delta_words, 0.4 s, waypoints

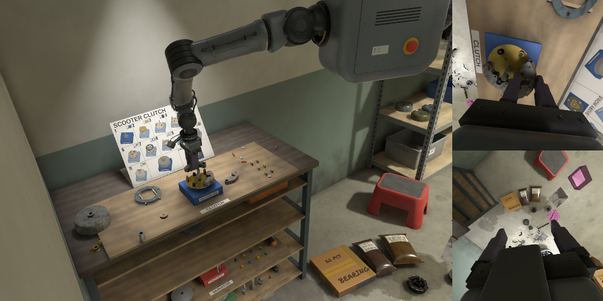R 815 538 1646, 0 100 0, 98 0 21, 94. L -191 771 1225, 0 100 0, -55 0 84, 32. Base. Camera 899, -3 50 86, 100 7 0

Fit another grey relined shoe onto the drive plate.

R right 0 L right 1 down 8 away 1 cw 1 close 32 B500500500
